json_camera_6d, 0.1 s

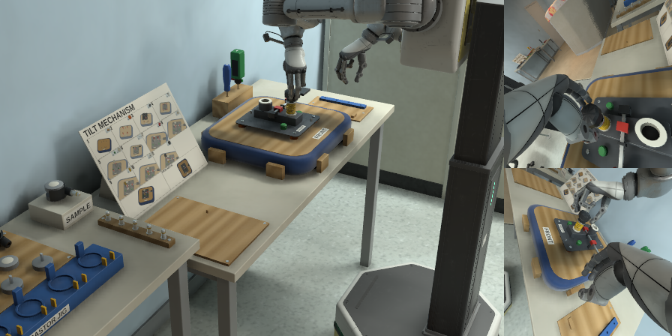R 353 -317 2547, 0 88 47, -98 9 -17, 26, tips 15 29 134, 26 72 136, 7 72 135, -11 43 71. L 133 -256 2412, 0 88 47, -16 -47 87, 56, tips 13 -15 134, 26 -87 136, 7 -87 136, -11 -43 71. Base. Camera 1116, 0 -88 -48
{"right": {"position": [0.353, -0.317, 2.547], "rotation": [0.193, 0.463, -0.865, -0.981, 0.090, -0.170], "gripper": 0.026, "thumb": [0.015, 0.029, 0.134], "index": [0.026, 0.072, 0.136], "middle": [0.007, 0.072, 0.135], "ring": [-0.011, 0.043, 0.071]}, "left": {"position": [0.133, -0.256, 2.412], "rotation": [-0.988, 0.078, -0.136, -0.157, -0.466, 0.871], "gripper": 0.056, "thumb": [0.013, -0.015, 0.134], "index": [0.026, -0.087, 0.136], "middle": [0.007, -0.087, 0.136], "ring": [-0.011, -0.043, 0.071]}, "base": [0.000, 0.000, 0.000]}

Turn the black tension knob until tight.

{"right": {"position": [0.353, -0.317, 2.547], "rotation": [0.193, 0.464, -0.865, -0.981, 0.091, -0.170], "gripper": 0.026, "thumb": [0.015, 0.029, 0.134], "index": [0.026, 0.072, 0.136], "middle": [0.007, 0.072, 0.135], "ring": [-0.011, 0.043, 0.071]}, "left": {"position": [0.133, -0.255, 2.412], "rotation": [-0.809, 0.285, -0.515, -0.588, -0.385, 0.711], "gripper": 0.056, "thumb": [0.013, -0.014, 0.134], "index": [0.025, -0.087, 0.136], "middle": [0.006, -0.087, 0.136], "ring": [-0.011, -0.043, 0.071]}, "base": [0.000, 0.000, -0.001]}
